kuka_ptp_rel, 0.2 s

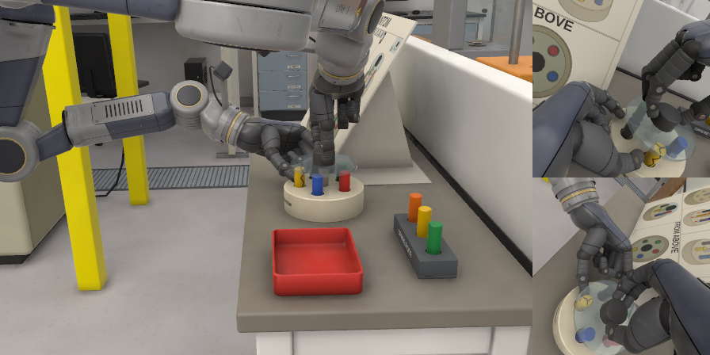R joints 23 82 -96 78 103 -50 -34, 498 30 92, 1 0 -100, 13 99 0, 26, tips 15 27 124, 23 69 125, 5 66 125, -10 43 56, -22 42 51. L joints 13 -10 -12 106 41 -40 20, 483 75 43, 32 -79 -52, -94 -35 -5, 29, tips 21 -18 124, 18 -80 126, 6 -44 71, -9 -41 64, -22 -40 57. Torso joints 651. Base. Camera 301 -734 332, 13 93 -34, 99 -15 -3

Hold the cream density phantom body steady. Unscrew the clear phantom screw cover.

R: PTP_REL {A1 -6.24, A2 -3.48, A3 7.88, A4 -12.49, A5 5.71, A6 -16.89, A7 -26.62}
R: GRIP(10.5)
R: SET_thumb({thumb_x -0.9, thumb_y -2.1, thumb_z 1.1})
R: SET_index({index_x 0.1, index_y 1.8, index_z 0.3})
R: SET_middle({middle_x 0.9, middle_y 2.4, middle_z 0.2})
L: PTP_REL {A1 0.01, A2 0.05, A3 -0.05, A4 0.27, A5 -0.28, A6 -0.22, A7 0.36}
L: GRIP(36.8)
SET_torso({t1 -1.6})
